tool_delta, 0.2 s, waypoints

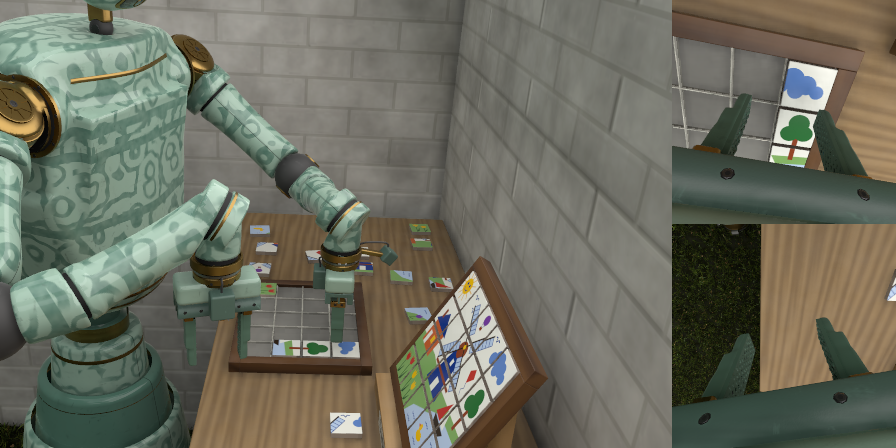R -137 570 831, -1 100 0, 94 1 33, 60. L 37 664 1067, 1 100 0, -1 0 -100, 60. Base. Camera 1504, 2 40 91, 100 -5 0

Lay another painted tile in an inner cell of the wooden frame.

R472499531499499460500 L544470490500500506500 B500500500
